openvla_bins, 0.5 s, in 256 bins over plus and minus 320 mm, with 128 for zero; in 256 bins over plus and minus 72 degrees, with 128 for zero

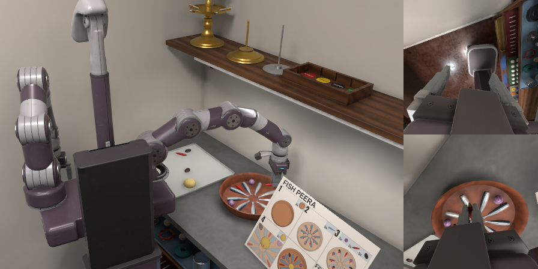R 316 209 1792, -4 87 49, 16 49 -86, 11. L -579 186 1660, -2 88 48, 98 -7 19, 94. Base. Camera 1118, 3 -88 -48

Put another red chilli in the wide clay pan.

132 133 128 128 129 129 24 128 128 128 128 128 128 255 128 128 128
